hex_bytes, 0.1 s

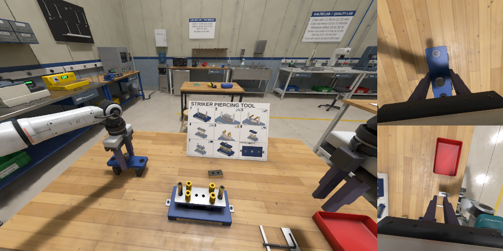R 339 320 173, 0 100 0, -9 0 -100, 20. L -279 439 414, 0 100 0, 9 0 100, 58. Base. Camera 498, 0 51 86, 100 0 0

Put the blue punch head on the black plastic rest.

800800800800800800D8B7FD7FF81F800800800A09800800800
